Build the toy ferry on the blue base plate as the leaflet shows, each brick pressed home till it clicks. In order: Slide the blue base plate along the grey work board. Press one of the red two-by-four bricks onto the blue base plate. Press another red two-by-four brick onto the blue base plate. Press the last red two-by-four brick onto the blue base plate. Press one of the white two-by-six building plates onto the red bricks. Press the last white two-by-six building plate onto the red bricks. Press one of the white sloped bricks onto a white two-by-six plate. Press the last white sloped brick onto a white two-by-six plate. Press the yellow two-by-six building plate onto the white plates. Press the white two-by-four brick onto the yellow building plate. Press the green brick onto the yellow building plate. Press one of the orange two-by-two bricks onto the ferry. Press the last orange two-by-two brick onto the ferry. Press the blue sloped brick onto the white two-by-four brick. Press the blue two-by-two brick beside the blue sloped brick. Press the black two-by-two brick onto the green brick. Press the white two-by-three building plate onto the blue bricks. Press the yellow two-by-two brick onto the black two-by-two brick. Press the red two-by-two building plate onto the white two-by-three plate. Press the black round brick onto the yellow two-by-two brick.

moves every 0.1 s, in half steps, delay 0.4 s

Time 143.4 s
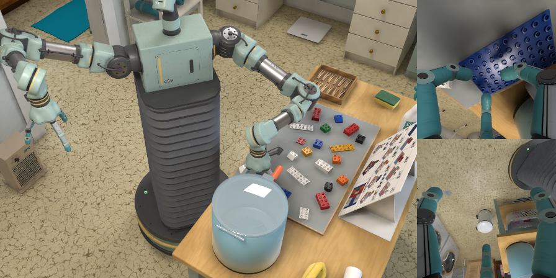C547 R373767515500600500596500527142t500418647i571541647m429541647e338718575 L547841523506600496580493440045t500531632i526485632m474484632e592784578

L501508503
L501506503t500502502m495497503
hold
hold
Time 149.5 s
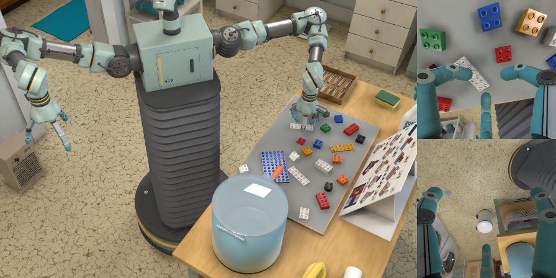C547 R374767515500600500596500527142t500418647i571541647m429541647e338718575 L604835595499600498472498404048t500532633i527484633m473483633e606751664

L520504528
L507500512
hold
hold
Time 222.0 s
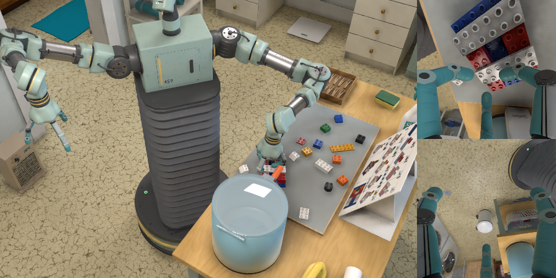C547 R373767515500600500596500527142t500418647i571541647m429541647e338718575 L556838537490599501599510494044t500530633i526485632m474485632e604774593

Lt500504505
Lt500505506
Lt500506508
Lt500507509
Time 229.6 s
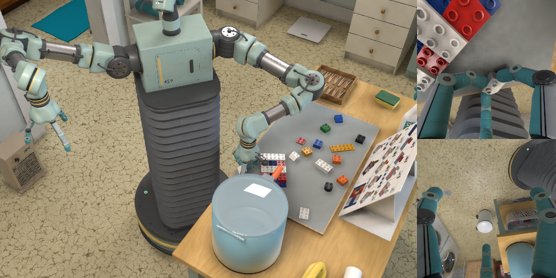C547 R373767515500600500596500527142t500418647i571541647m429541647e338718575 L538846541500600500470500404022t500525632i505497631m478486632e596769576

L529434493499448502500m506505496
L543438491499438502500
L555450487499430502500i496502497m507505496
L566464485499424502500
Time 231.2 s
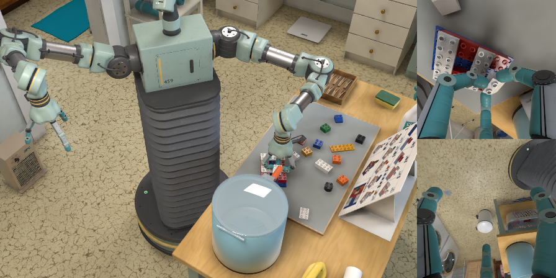C547 R374767515500600500596500527142t500418647i571541647m429541647e338718575 L569834532500600497580498441021t500525632i504497631m479486632e606767594

hold
hold
hold
hold
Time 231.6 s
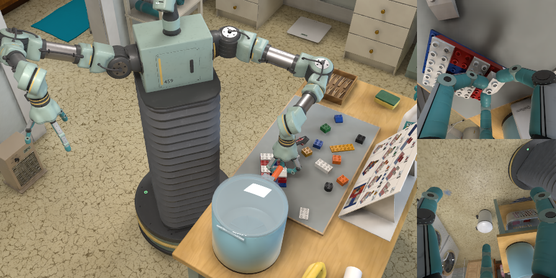C547 R374767515500600500596500527142t500418647i571541647m429541647e338718575 L571836532500600496584498445021t500525632i504497631m479486632e606768595

L499496502
hold
Li497502498
L499498502
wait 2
L503502502493498500500
L506506502489498498500
L506510502489498498500
L503510502
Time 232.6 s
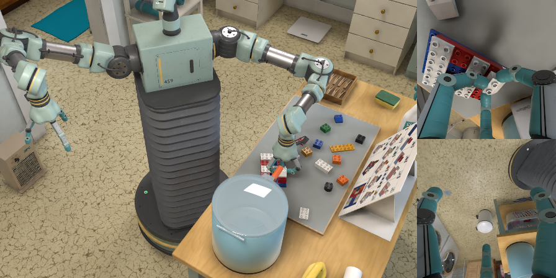C547 R374767515500600500596500527142t500418647i571541647m429541647e338718575 L571836531500600496584498445020t500525632i504497631m479486632e606768594

L501512503
L501512503
L501510506t500492495i497502499m507508495
hold
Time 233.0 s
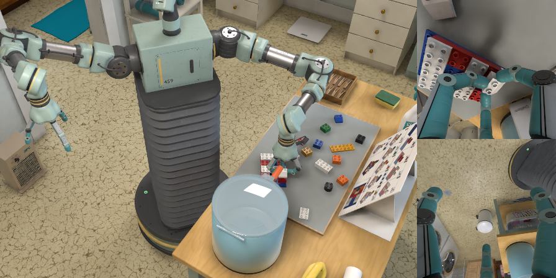C547 R374767515500600500596500527142t500418647i571541647m429541647e338718575 L572837531501600492584494446020t500525632i504497631m479486632e606769596

L503500507
hold
L501500506
L499500504
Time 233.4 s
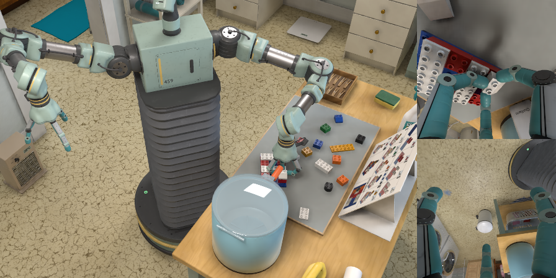C547 R374767515500600500596500527142t500418647i571541647m429541647e338718575 L572839531502600491584494446020t500525632i504497631m479486632e606770597

L498500503
L496500502
L497500501
L500500500
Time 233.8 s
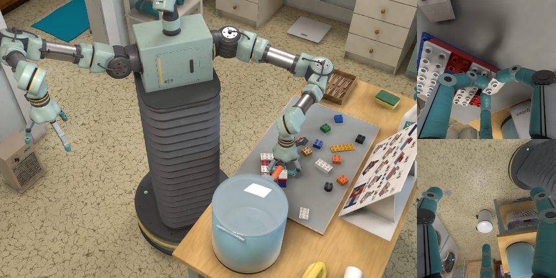C547 R374767515500600500596500527142t500418647i571541647m429541647e338718575 L572840532502600491584494446020t500525632i504497631m479486632e607770597

hold
L502502501
L502504501
L501508503
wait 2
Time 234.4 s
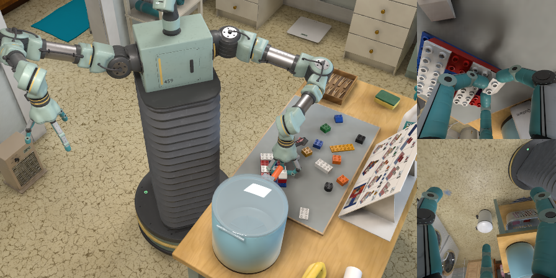C547 R374767515500600500596500527142t500418647i571541647m429541647e338718575 L572840532502600491584494446020t500525632i504497631m479486632e607770597

L502506501500500500500
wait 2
L501502503t500494497i498501499m506506496
L501496503t500498499i499500500m502503499
L501484503t500501500i501500500m499500500
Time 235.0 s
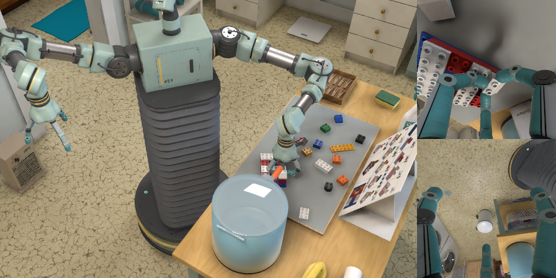C547 R373767515500600500596500527142t500418647i571541647m429541647e338718575 L572840532502600490584494446021t500525632i504497631m479486631e607770597

L499470502500498500500t500502500i502499500m498499500
L496458499502488501500t500504500i503498500m497498500e500476490
L488454499504476501500t500505500i504498500m496498500
L478468497508456503500t500507501i516491501m493496506
L468482493509442504500t500503500i519489501m495498503
L465496491511430505500t500500501i517491501m498500500
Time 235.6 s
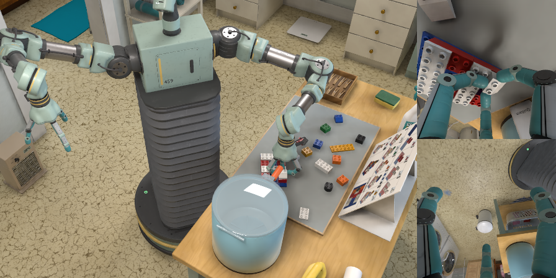C547 R374767515500600500596500527142t500418647i571541647m429541647e338718575 L572838532502600491584494447023t500526632i505497632m477485632e607769597

L465502491511432505500t500498500m502503497
L476506496509450504500
L488508499
L499512502502494501500
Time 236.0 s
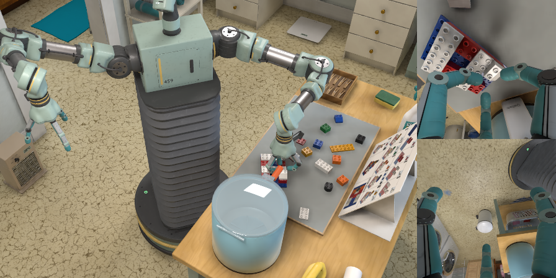C547 R373767515500600500596500527142t500418647i571541647m429541647e338718575 L568833531502600495595497470043t500532632i519488632m471482635e605768592

L502514504499502502500
L503520502
L503524502
L503526499
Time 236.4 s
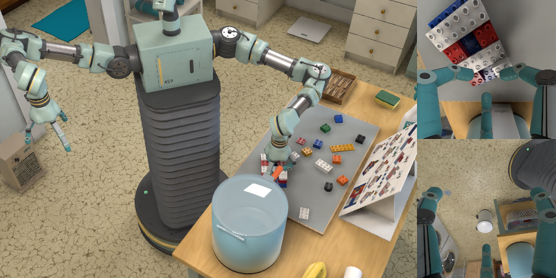C547 R373767515500600500596500527142t500418647i571541647m429541647e338718575 L564834530500600501600500497045t500530632i526485633m473485633e603770588

L503530499
L501526498500502500500t500503503
L501522503t500503505
Lt500504507
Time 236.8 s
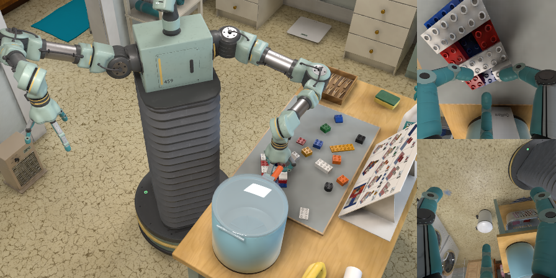C547 R373767515500600500596500527142t500418647i571541647m429541647e338718575 L564837530500600500600500496044t500529631i526485633m473485633e603771589

Lt500505508
hold
Lt500506509
L497498505t500509509i502499500m499499500
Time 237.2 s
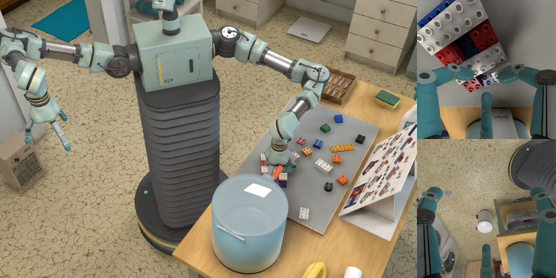C547 R373767515500600500596500527142t500418647i571541647m429541647e338718575 L565838530501600499600499496043t500528628i526485633m473485633e602772589

L494462508t500511510
L500444514502506504500t500511509
L513448521501512503500t500509505
L525468534501528503500t500498497
L535488548499546502500t500494495
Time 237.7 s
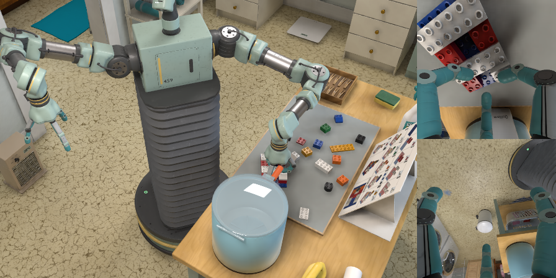C547 R373767515500600500596500527142t500418647i571541647m429541647e338718575 L565838530502600499600498496043t500528630i526485633m473485633e602772588

L545500558500562500500t500494495
L548506562500574500500
L549508560500582500500
L548510562502588501500t500500499
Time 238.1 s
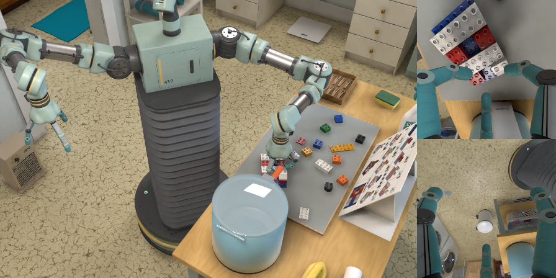C547 R373767515500600500596500527142t500418647i571541647m429541647e338718576 L567830533500600500599500486051t500537637i528484633m473484633e606767593

L548510562500588500500
L548512562500586500500
L546514560500578500500
L543516558500568500500
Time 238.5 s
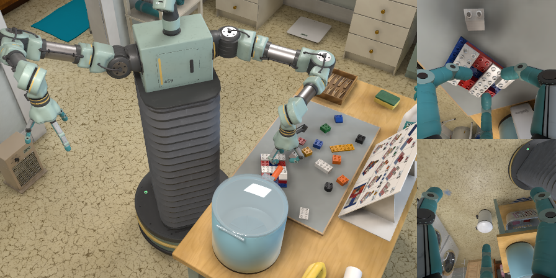C547 R374767515500600500596500527142t500418647i571541647m429541647e338718575 L573831542500600500587500451048t500532633i528484633m473484633e609765602

L535516548500554500500
L527516535500538500500
L516512523500522500500
L508506513500510500500
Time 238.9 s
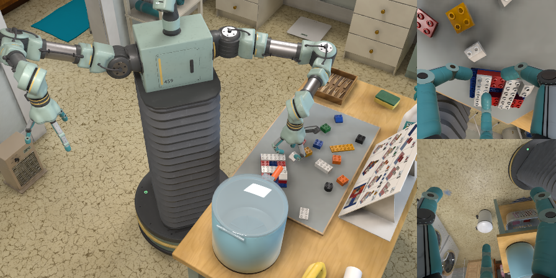C547 R374767515500600500596500527142t500418647i571541647m429541647e338718575 L582834553500600500548500412048t500532632i528484633m473484633e612763617

hold
L501498503
hold
hold
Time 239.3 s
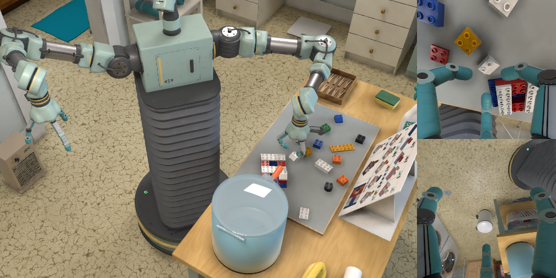C547 R374767515500600500596500527142t500418647i571541647m429541647e338718575 L587837558500600500529500404048t500532632i528484633m473484633e613763622

L509500504500510500500
L518502505500522500500
L532504507500542500500
L540504508500560500500
L546506510500576500500
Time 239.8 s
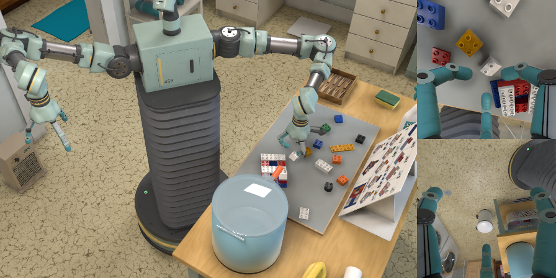C547 R374767515500600500596500527142t500418647i571541647m429541647e338718575 L587837559500600500526500404048t500532632i528484633m473484633e613763623

L546508510500584500500
L544510511500580500500
L539512510498570499500
L530512509498550499500e501496503
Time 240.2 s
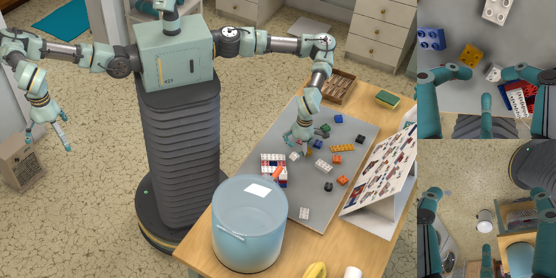C547 R374767515500600500596500527142t500418647i571541647m429541647e338718575 L593838560500600500496500400048t500532632i528484633m473484633e613762625

L522514507500534500500e501496503
L512522503500518500500e500500493
L503532502
L499534502
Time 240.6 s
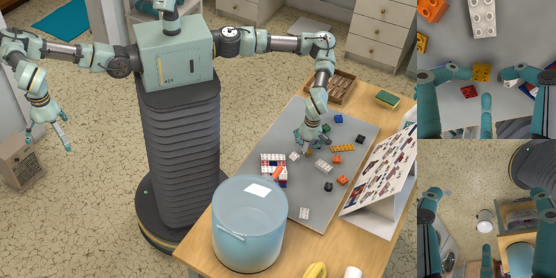C547 R374767515500600500596500527142t500418647i571541647m429541647e338718575 L600840561500600500458500409048t500532632i528484633m473484633e613762627

L499528502
hold
L500506500
L507500490
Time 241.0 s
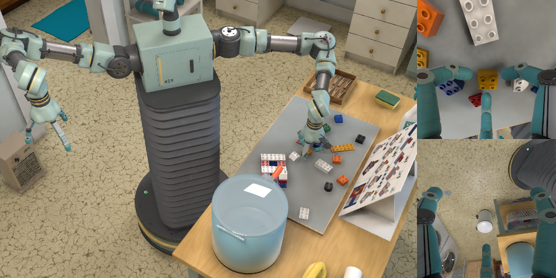C547 R374767515500600500596500527142t500418647i571541647m429541647e338718575 L602845561500600500448500414048t500532632i528484633m473484633e613762627

L512498479
L516498470
L517498468
L513496477
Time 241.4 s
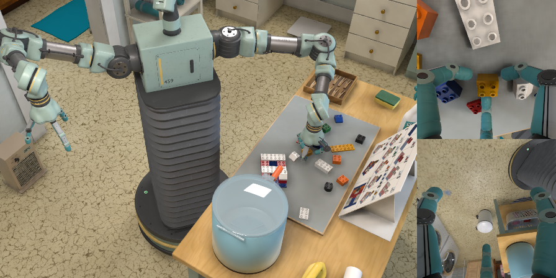C547 R374767515500600500596500527142t500418647i571541647m429541647e338718575 L602848561500600500448500414048t500532632i528484633m473484633e613763626

hold
L500490500
L498484506
L497468508
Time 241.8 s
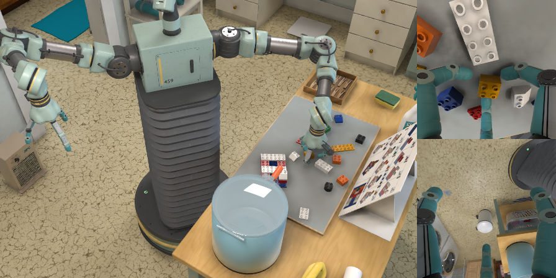C547 R374767515500600500596500527142t500418647i571541647m429541647e338718575 L605848556500600501448500414048t500532632i528484633m473484633e613764621

L497454505
L499450502
L499458502
L501472503
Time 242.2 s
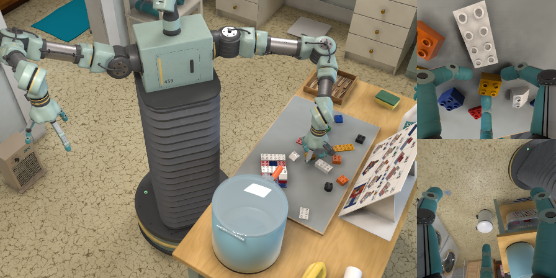C547 R374767515500600500596500527142t500418647i571541647m429541647e338718575 L605846556500600500448500414048t500532632i528484633m473484633e613763622

hold
hold
hold
hold
